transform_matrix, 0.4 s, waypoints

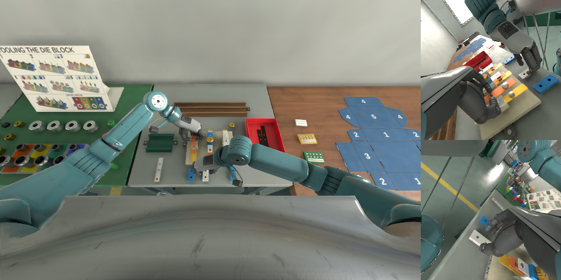R 268 20 39, 0 0 -100, 6 100 0, 32, tips 15 23 125, 24 70 126, 7 71 126. L 396 70 73, -18 -5 -98, 2 100 -5, 6, tips 18 -32 106, 18 -62 108, 7 -44 65. Base. Head 0 62. Camera 112 0 610, 47 0 -88, 0 -100 0
right matrix: -0.998 0.059 -0.003 0.268 0.059 0.998 0.001 0.020 0.003 0.001 -1.000 0.039; gripper: 0.032; thumb: 0.015 0.023 0.125; index: 0.024 0.070 0.126; middle: 0.007 0.071 0.126
left matrix: -0.984 0.020 -0.179 0.396 0.030 0.998 -0.050 0.070 0.178 -0.054 -0.983 0.073; gripper: 0.006; thumb: 0.018 -0.032 0.106; index: 0.018 -0.062 0.108; middle: 0.007 -0.044 0.065
base: 0.000 0.000 0.000
head: -0.001 1.080

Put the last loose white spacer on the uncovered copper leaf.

right matrix: -0.998 0.058 -0.003 0.268 0.058 0.998 0.001 0.020 0.003 0.001 -1.000 0.039
left matrix: -0.984 0.019 -0.177 0.396 0.028 0.998 -0.049 0.071 0.176 -0.053 -0.983 0.060; gripper: 0.003; thumb: 0.018 -0.034 0.105; index: 0.019 -0.059 0.106
